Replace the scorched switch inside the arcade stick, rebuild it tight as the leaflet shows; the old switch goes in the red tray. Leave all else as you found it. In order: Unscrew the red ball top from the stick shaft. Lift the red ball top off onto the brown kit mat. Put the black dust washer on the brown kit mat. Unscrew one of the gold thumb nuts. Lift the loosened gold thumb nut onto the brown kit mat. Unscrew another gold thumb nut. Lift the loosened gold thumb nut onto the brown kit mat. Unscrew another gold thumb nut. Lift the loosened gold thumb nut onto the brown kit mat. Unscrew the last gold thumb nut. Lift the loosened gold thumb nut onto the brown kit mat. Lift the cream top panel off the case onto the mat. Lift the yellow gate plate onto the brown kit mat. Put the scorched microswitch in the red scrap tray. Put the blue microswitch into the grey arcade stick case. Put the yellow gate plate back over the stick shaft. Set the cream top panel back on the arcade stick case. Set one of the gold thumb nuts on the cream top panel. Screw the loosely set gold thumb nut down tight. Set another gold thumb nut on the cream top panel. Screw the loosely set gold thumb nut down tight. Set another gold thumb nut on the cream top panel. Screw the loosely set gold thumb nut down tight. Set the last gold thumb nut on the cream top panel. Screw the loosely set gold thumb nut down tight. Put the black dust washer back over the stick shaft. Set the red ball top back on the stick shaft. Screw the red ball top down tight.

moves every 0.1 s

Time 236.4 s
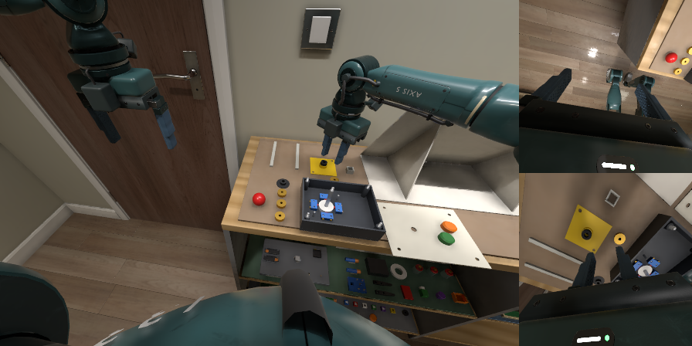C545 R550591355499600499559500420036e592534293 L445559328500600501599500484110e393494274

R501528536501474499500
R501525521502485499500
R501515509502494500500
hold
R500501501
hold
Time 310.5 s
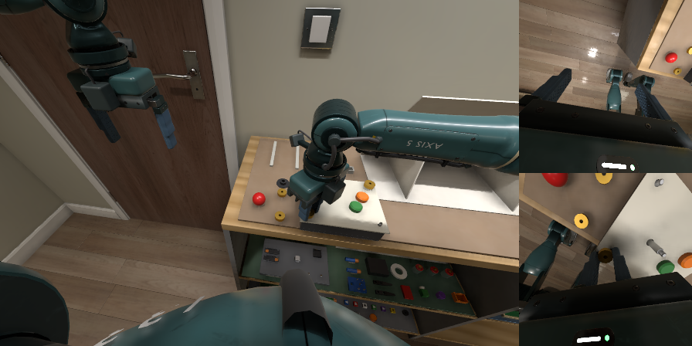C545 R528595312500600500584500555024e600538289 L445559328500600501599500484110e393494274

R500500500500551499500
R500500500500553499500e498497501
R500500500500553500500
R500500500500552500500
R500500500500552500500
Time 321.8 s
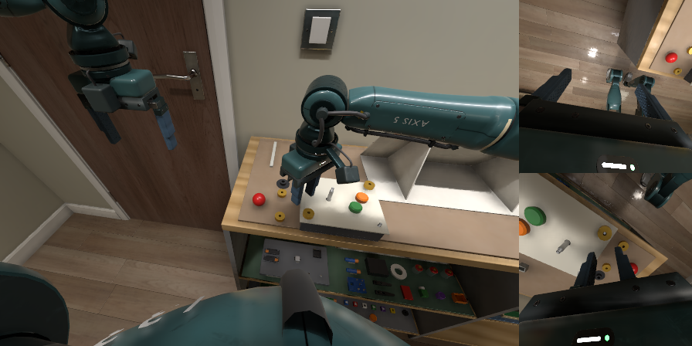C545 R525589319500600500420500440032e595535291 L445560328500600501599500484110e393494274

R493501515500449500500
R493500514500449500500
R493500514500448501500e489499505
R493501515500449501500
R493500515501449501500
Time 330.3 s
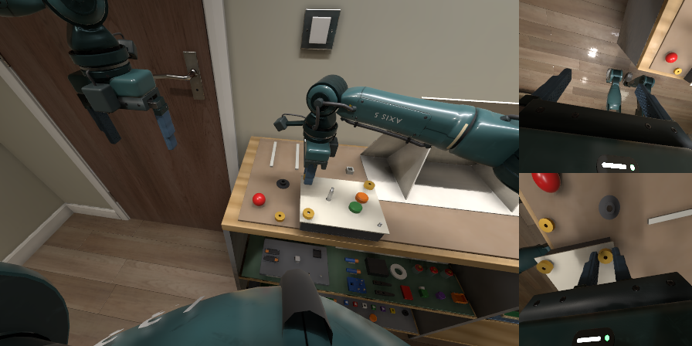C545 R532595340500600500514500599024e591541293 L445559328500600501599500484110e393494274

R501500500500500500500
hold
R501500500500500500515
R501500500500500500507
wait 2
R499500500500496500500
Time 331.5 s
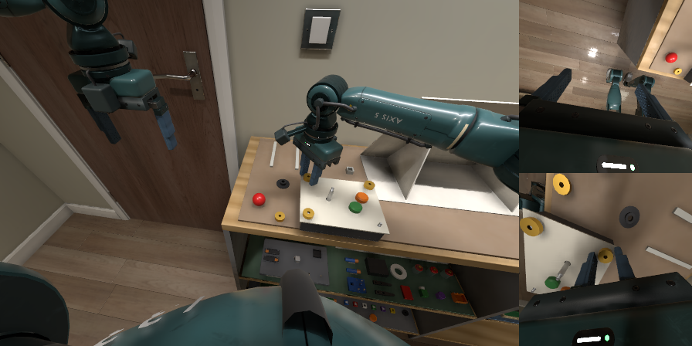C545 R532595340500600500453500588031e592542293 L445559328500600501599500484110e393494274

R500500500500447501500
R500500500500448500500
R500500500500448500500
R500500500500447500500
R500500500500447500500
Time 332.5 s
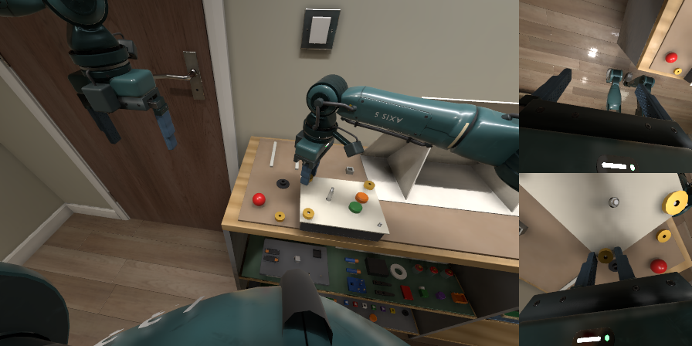C545 R532595340501600500449500414031e592541293 L445559328500600501599500484110e393494274

R500500500500448501500
R500500500500448500500
R499500500500447500500
R499500500500447500500
R500500500500448500500
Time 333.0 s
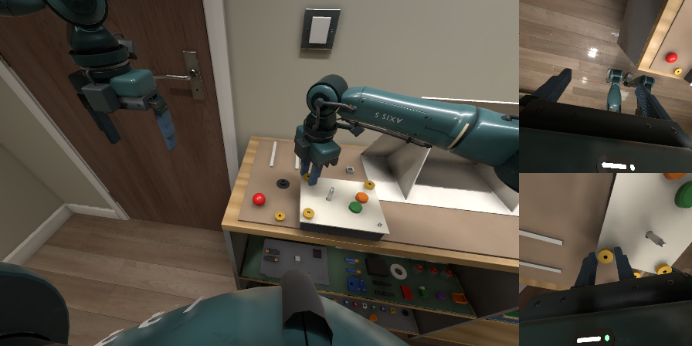C545 R532595340500600500545500411031e592541293 L445559328500600501599500484110e393494274

R500500500500448500500
R500500500500447501500
R500500500499447501500
R500500500500448500500
R500500500500448500500
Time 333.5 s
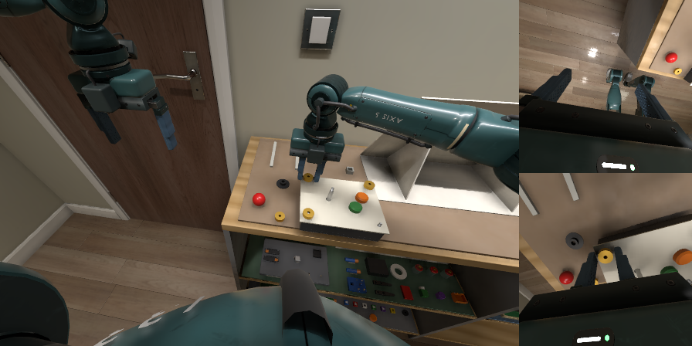C545 R532595340500600500598500481031e592542293 L445559328500600501599500484110e393494274

R500500500500451500500
R500500500500469500500
hold
hold
R500500500500500500489
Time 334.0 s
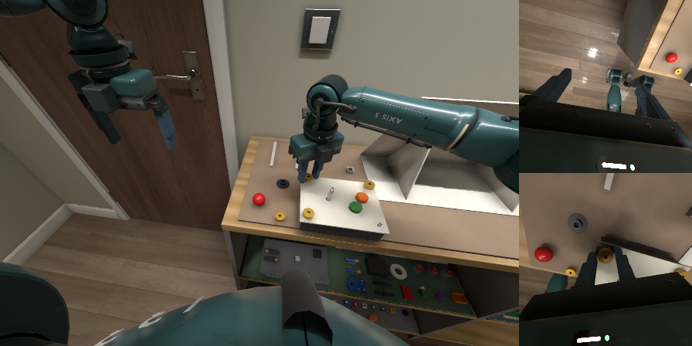C545 R532595340500600500593500537031e592542293 L445559328500600501599500484110e393494274

hold
hold
hold
R500500500500504500500
R500500500500523500495
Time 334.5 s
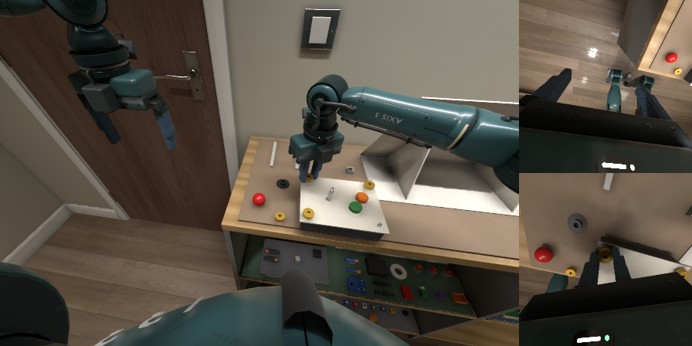C545 R532595340500600500594500535023e592542293 L445559328500600501599500484110e393494274

R500500500500542500500
R500500500500551500500
R500500500500552500500
R500500500500552499500e500496501
R500500500500553499500
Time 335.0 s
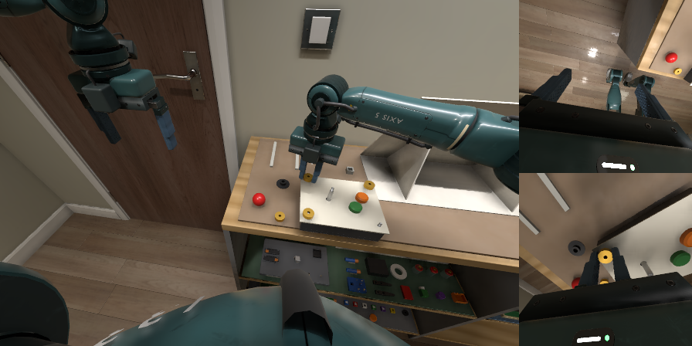C545 R532595340500600500590500456023e592541293 L445559328500600501599500484110e393494274

R500500500500553499500
R500500500500553500500
R500500500500553500500
R500500500500552500500
R500500500500552500500
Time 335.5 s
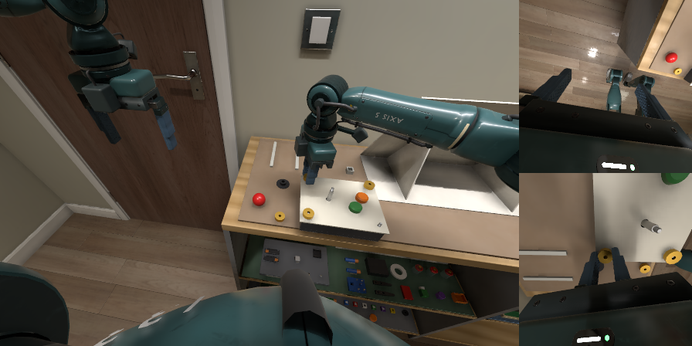C545 R532595340500600500510500401023e592541293 L445560328500600501599500484110e393494274

R500500500500553499500
R500500500500553499500
R500500500500553500500
R500500500500553500500
R500500500500552500500
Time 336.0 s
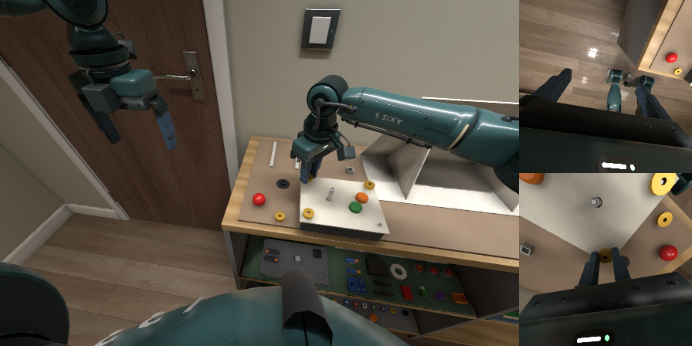C545 R532595340500600500416500446023e592542293 L445560328500600501599500484110e393494274

R500500500500552500500
R500500500500553499500
R500500500500553499500e499497501
R500500500500553500500
R500500500500552500500
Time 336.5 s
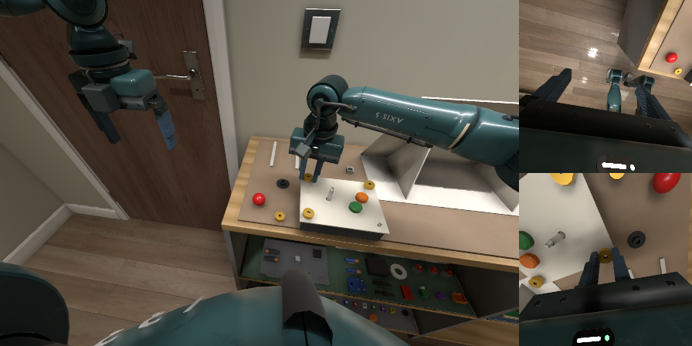C545 R532595340500600500410500543023e592541293 L445559328500600501599500484110e393494274

R500500500500552499500
R500500500500553499500
R500500500500553500500
R500500500500552500500
R500500500500549500500
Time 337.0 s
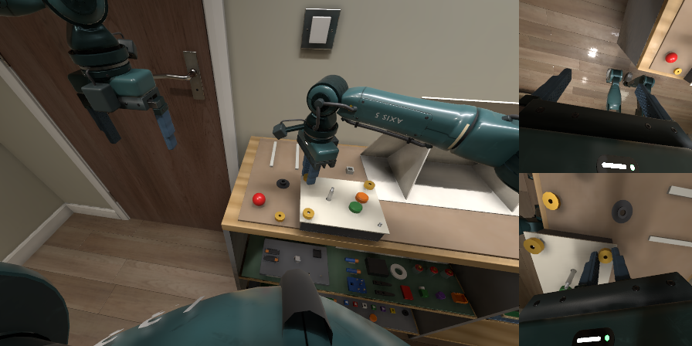C545 R532595340500600500477500597023e592541293 L445559328500600501599500484110e393494274

R500500500500531500500
hold
hold
hold
R500500500500500500515
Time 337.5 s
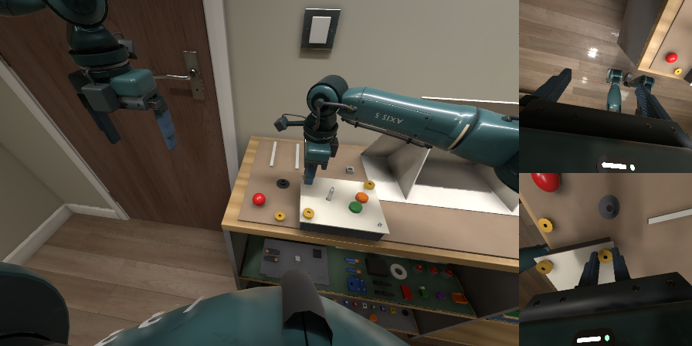C545 R532595340500600500514500599023e592541293 L445559328500600501599500484110e393494274

R500500500500500500509
hold
hold
R500500500500488500500
R500500500500467500500
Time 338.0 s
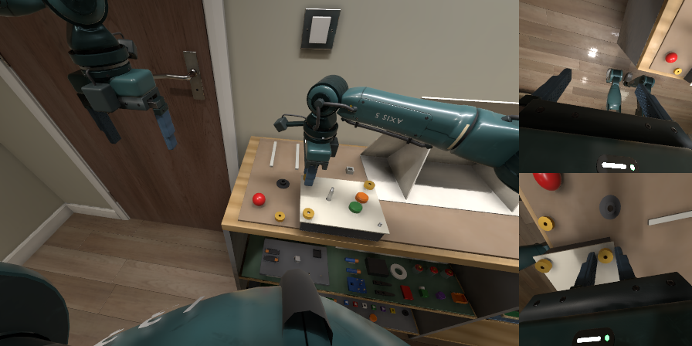C545 R532595340500600500507500600032e592541293 L445559328500600501599500484110e393494274

R500500500500452500500
R500500500500448500500
R500500500500448500500
R500500500500447500500
R500500500500447500500
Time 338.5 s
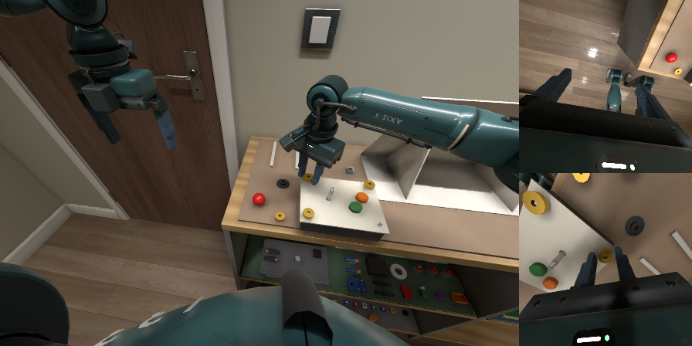C545 R532595340500600500422500563032e592542293 L445559328500600501599500484110e393494274

R500500500500447500500
R500500500500447500500
R500500500500448500500
R500500500499448501500
R500500500499447501500e501497500
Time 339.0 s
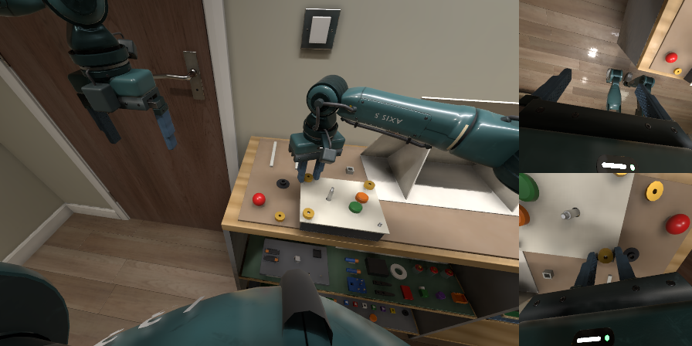C545 R532595340500600500405500468032e592542293 L445559328500600501599500484110e393494274

R500500500500447500500
R500500500501447500500
R500501500500448500500
R500500500500448501500
R500500500500447501500
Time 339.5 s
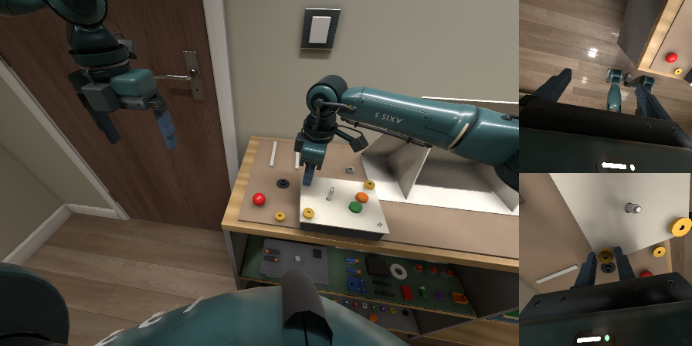C545 R532595340500600500467500406032e592541293 L445559328500600501599500484110e393494274

R500500500500447500500
R500500500500448500500
R500500500500448500500
R500500500500447500500
R500500500500447500500
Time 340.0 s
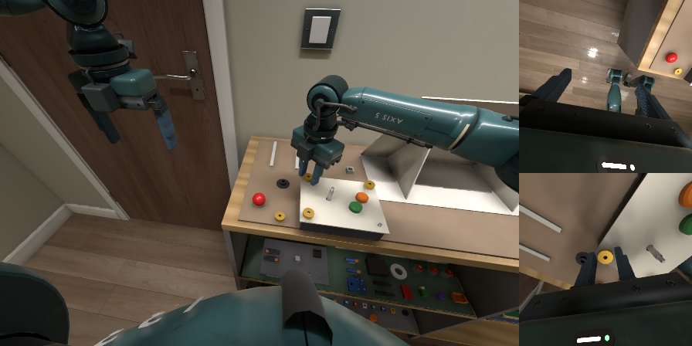C545 R532595340500600500570500428032e592541293 L445559328500600501599500484110e393494274

R500500500500447500500
R500500500500447500500
R500500500499448500500
R500500500499448500500
R499500500500459500500
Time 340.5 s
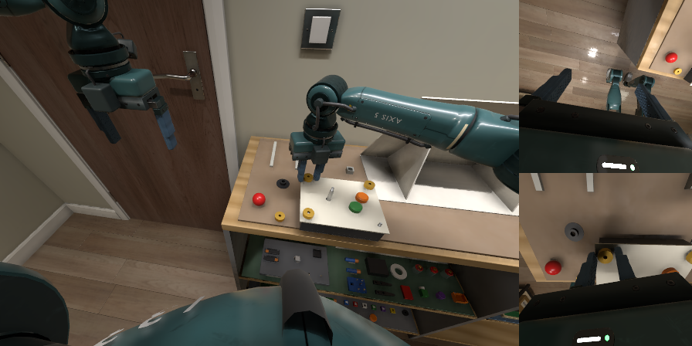C545 R532595340500600500599500510032e591542293 L445559328500600501599500484110e393494274

R500500500500481500500
R500500500500495500500
hold
R500500500500501500488
hold
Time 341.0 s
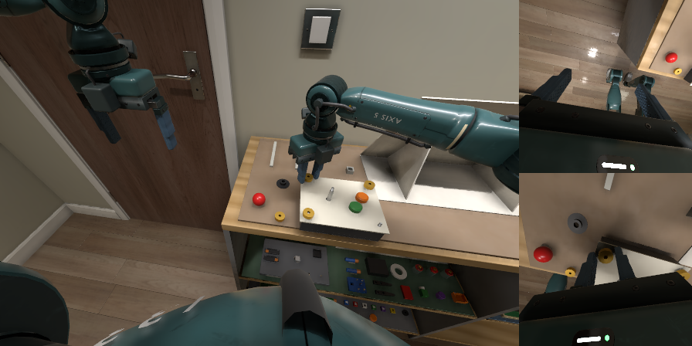C545 R532595340500600500593500537032e591542293 L445559328500600501599500484110e393494274

hold
hold
R500500500500512500500
R500500500500533500494
R500500500500548500500
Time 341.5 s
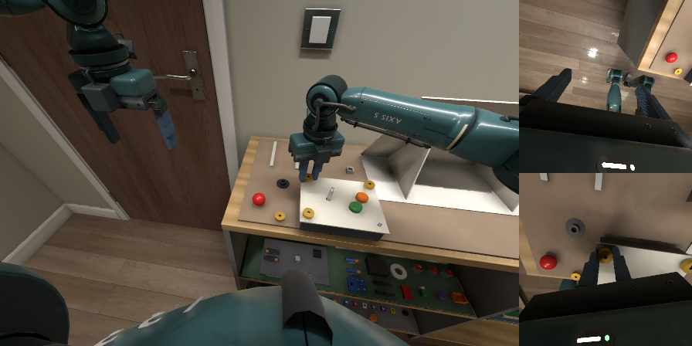C545 R532595340500600500599500514024e591542293 L445559328500600501599500484110e393494274

R500500500500552500500
R500500500500552500500e500496501
R500500500500552499500
R500500500500553499500
R500500500500553499500
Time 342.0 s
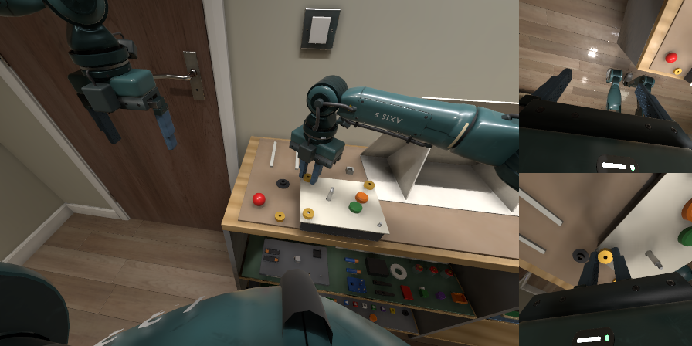C545 R532595340500600500573500431024e591541293 L445559328500600501599500484110e393494274

R500500500500553500500
R500500500500553500500
R500500500500552499500
R500500500500552499500
R500500500500553500500
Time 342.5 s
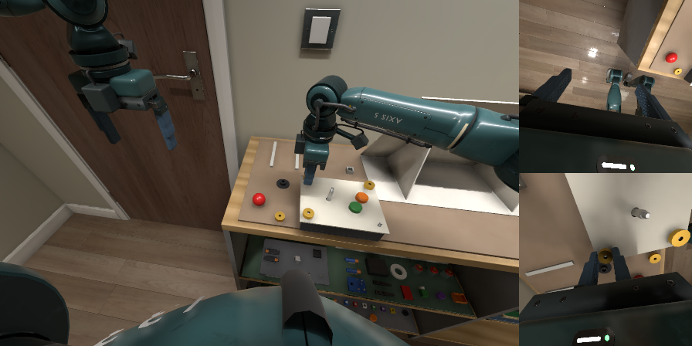C545 R532596340500600500471500404024e591541293 L445559328500600501599500484110e393494274

R500500500500553500500
R500500500500553499500
R500500500500553499500
R500500500500552500500
R500500500500552500500
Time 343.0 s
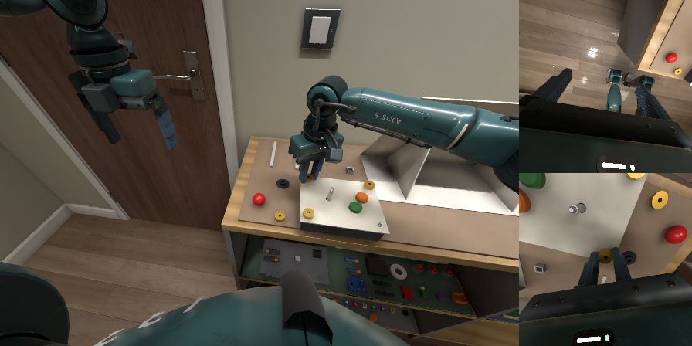C545 R532596340500600500404500474024e592542293 L445559328500600501599500484110e393494274

R500500500500553499500
R500500500500553499500
R500500500500552499500
R500500500500553499500
R500500500500553499500
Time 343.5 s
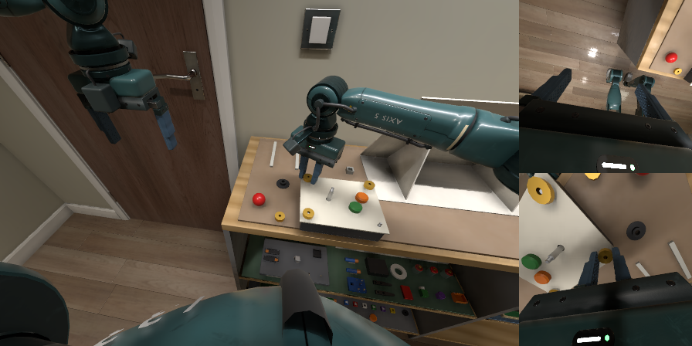C545 R532596340500600500426500567024e592542293 L445559328500600501599500484110e393494274

R500500500500553499500e500496501
R500500500500553500500
R500500500500552500500
R500500500500540500500
R500500500500519500500
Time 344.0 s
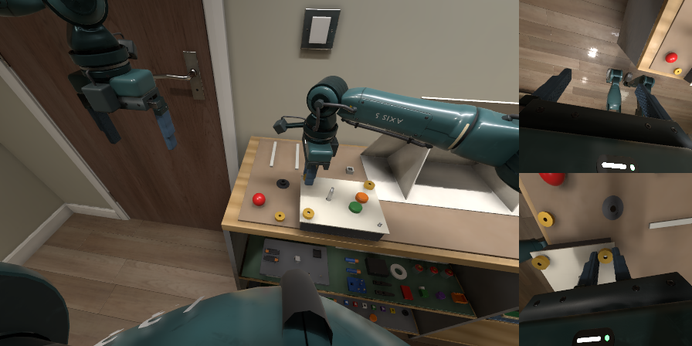C545 R532596340500600500510500600024e592541293 L445559328500600501599500484110e393494274

hold
R500500500500501500500
hold
hold
R500500500500500500514
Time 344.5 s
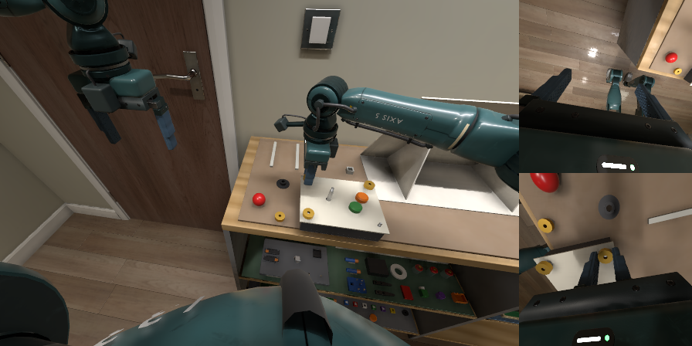C545 R532596340500600500515500599024e592541293 L445559328500600501599500484110e393494274

R500500500500500500508
hold
hold
R500500500500488500500
R500500500500466500500
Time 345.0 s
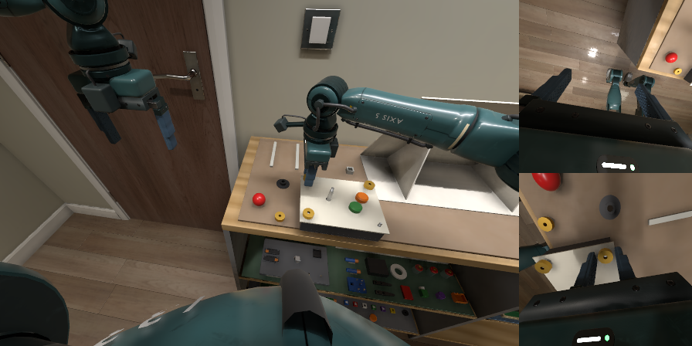C545 R532596340500600500508500600032e592541293 L445559328500600501599500484110e393494274

R500500500500452500500
R500500500500448500500
R500500500500447500500
R500500500500447500500
R499500500500448500500
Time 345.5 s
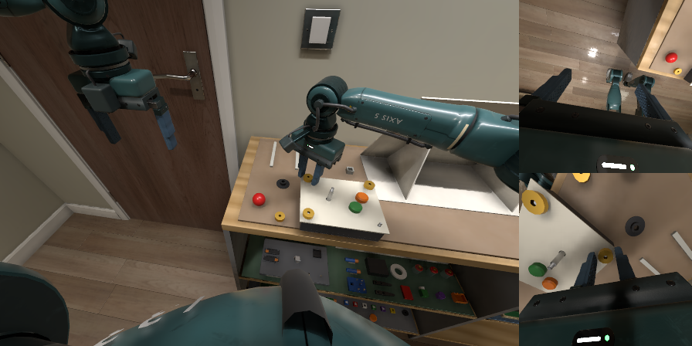C545 R532596340500600500422500563032e592541293 L445559328500600501599500484110e393494274

R499500500500447500500
R500500500500447501500
R501500500500448501500
R500500500500448500500
R500499500500447500500
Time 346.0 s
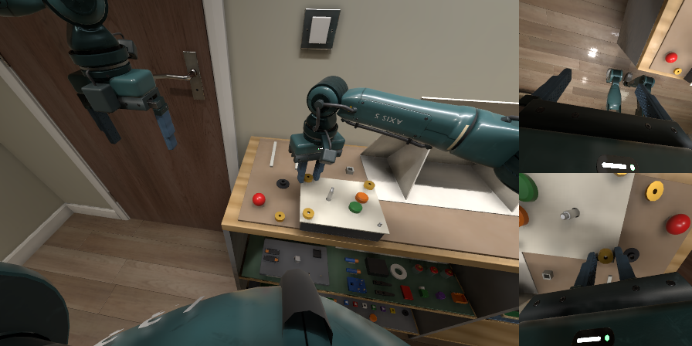C545 R532596340500600500405500468032e592542293 L445559328500600501599500484110e393494274

R500499500500447500500
R500500501500447500500
R500500500500447501500
R500500500500448501500
R500500500500448500500
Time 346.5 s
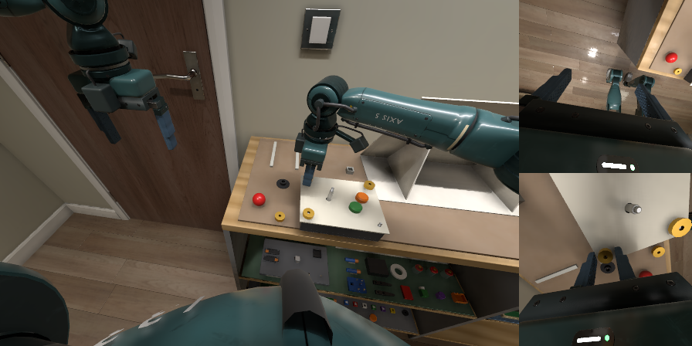C545 R532596340500600500467500406032e592542293 L445559328500600501599500484110e393494274

R500500500500447500500
R500500500500447500500
R500500500500448500500
R500500500500448500500
R500500500500447500500
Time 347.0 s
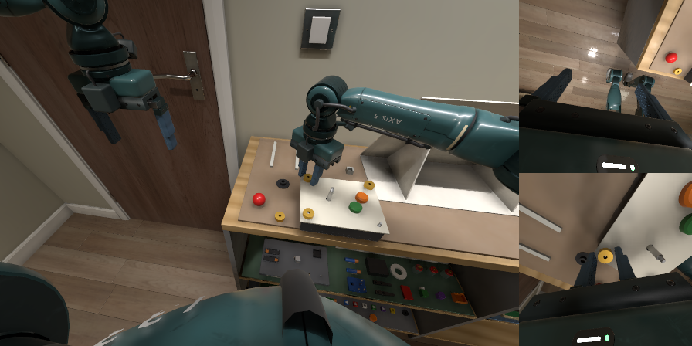C545 R532596340500600500569500428032e592542293 L445559328500600501599500484110e393494274

R500500500500447500500
R500500500499447500500
R500500500499448500500
R500500500500448501500
R500500500500459501500
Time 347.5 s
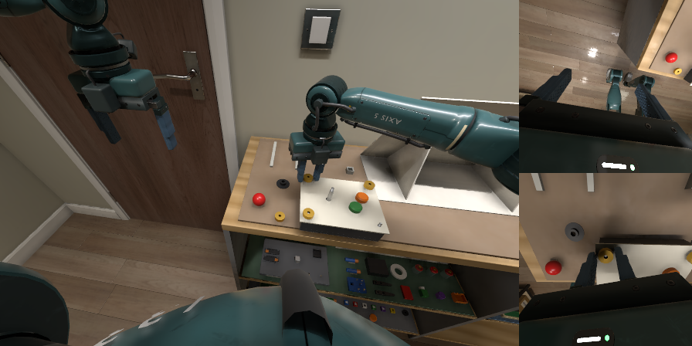C545 R532595340500600500598500520032e592542293 L445559328500600501599500484110e393494274

R500500500500480500500
hold
hold
R500500500500501500482
hold
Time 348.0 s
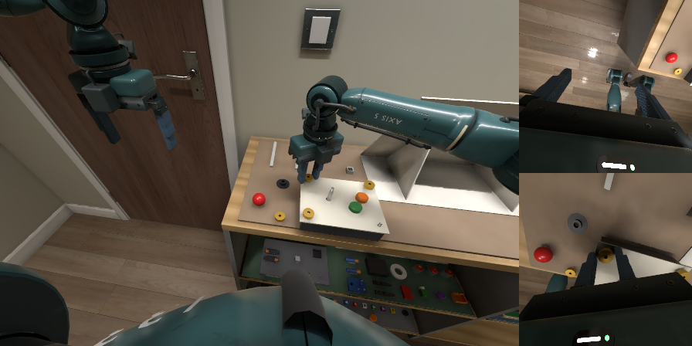C545 R532596340500600500593500537032e592542293 L445559328500600501599500484110e393494274

hold
hold
hold
hold
hold
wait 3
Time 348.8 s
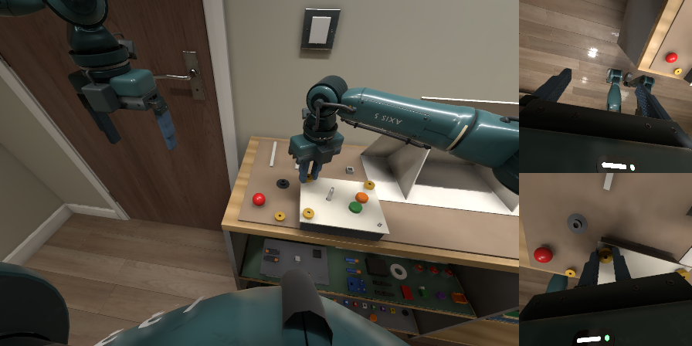C545 R532596340500600500593500537024e592542293 L445559328500600501599500484110e393494274

R500500500500523500500
R500500500500546500500e501496500
R500500500500553500500
R500500500500554499500
R500500500500555499500
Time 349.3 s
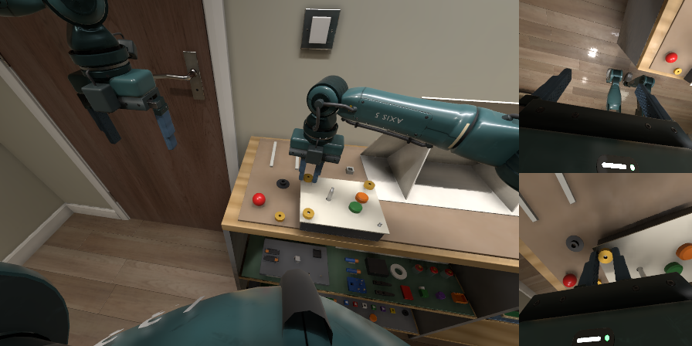C545 R532596340500600500593500463024e592541293 L445559328500600501599500484110e393494274

R500500500500555500500
R500500500500554500500
R500500500500554499500
R500500500500555499500
R500500500500555500500
